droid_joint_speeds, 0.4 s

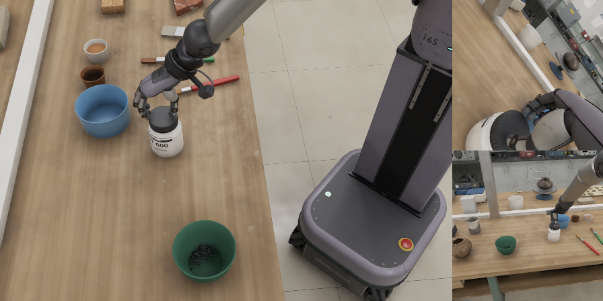R joints 132 3 -27 95 20 -5 8, 546 -379 116, 0 -1 -100, 74 -68 0, 36, tips 14 16 105, 17 65 105, 4 64 105, -10 65 102. Torso joints 752. Camera 959 157 865, -46 -39 -80, -65 76 -1

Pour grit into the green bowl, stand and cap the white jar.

[0.30, 1.43, 0.75, -0.31, -1.17, -0.58, -1.47, 0.62, -0.002, -0.002, -0.001, 0.000, 0.000, 0.000, 0.001, -0.001, -0.001, 0.000, 0.000, 0.000, 0.000]
